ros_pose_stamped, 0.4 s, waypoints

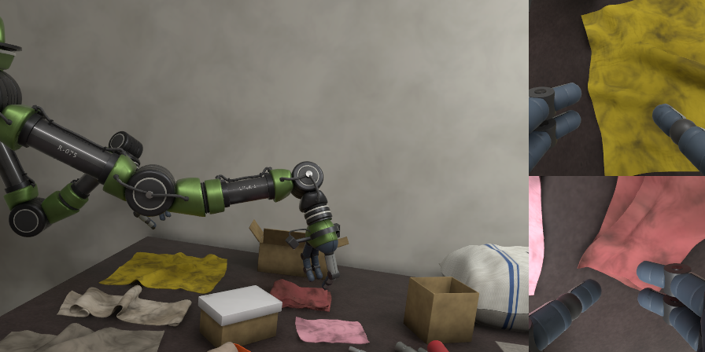R 747 -530 70, 20 11 -97, 10 99 13, 27, tips 0 -21 144, 12 23 146, -12 23 146. L 504 -94 121, 51 -35 -79, -72 -67 -17, 54, tips 0 36 146, 12 -35 147, -12 -35 147. Camera 80 -1264 444, 55 83 -14, 84 -54 8
right_pose: {position: {x: 0.7467, y: -0.5301, z: 0.0696}, orientation: {x: 0.054, y: 0.992, z: 0.059, w: 0.097}}
right_gripper: {position: 0.0267}
right_thumb: {thumb_x: 0.0000, thumb_y: -0.0206, thumb_z: 0.1441}
right_index: {index_x: 0.0115, index_y: 0.0233, index_z: 0.1457}
right_middle: {middle_x: -0.0115, middle_y: 0.0232, middle_z: 0.1457}
left_pose: {position: {x: 0.5043, y: -0.0944, z: 0.1206}, orientation: {x: 0.856, y: -0.400, z: 0.322, w: 0.052}}
left_gripper: {position: 0.0545}
left_thumb: {thumb_x: 0.0000, thumb_y: 0.0365, thumb_z: 0.1456}
left_index: {index_x: 0.0115, index_y: -0.0350, index_z: 0.1467}
left_middle: {middle_x: -0.0115, middle_y: -0.0352, middle_z: 0.1466}

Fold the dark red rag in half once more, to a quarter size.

right_pose: {position: {x: 0.7553, y: -0.5389, z: 0.0350}, orientation: {x: 0.152, y: 0.979, z: 0.048, w: 0.129}}
right_gripper: {position: 0.0306}
right_thumb: {thumb_x: 0.0000, thumb_y: -0.0246, thumb_z: 0.1461}
right_index: {index_x: 0.0115, index_y: 0.0233, index_z: 0.1467}
right_middle: {middle_x: -0.0115, middle_y: 0.0232, middle_z: 0.1467}
left_pose: {position: {x: 0.5042, y: -0.0945, z: 0.1206}, orientation: {x: 0.856, y: -0.400, z: 0.322, w: 0.052}}
left_gripper: {position: 0.0547}
left_thumb: {thumb_x: 0.0000, thumb_y: 0.0363, thumb_z: 0.1457}
left_index: {index_x: 0.0115, index_y: -0.0360, index_z: 0.1467}
left_middle: {middle_x: -0.0115, middle_y: -0.0359, middle_z: 0.1467}
